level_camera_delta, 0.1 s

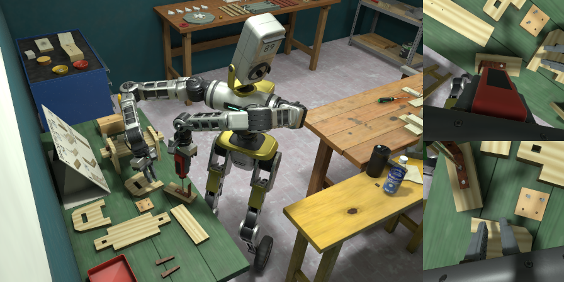R -236 1081 1097, 26 95 -16, -52 0 -85, 20. L -105 992 1072, -6 100 -7, -78 0 63, 42. Base. Camera 1988, 1 63 78, 100 -1 0

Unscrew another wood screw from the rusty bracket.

R500501500 L500506500500500500490 B500500500
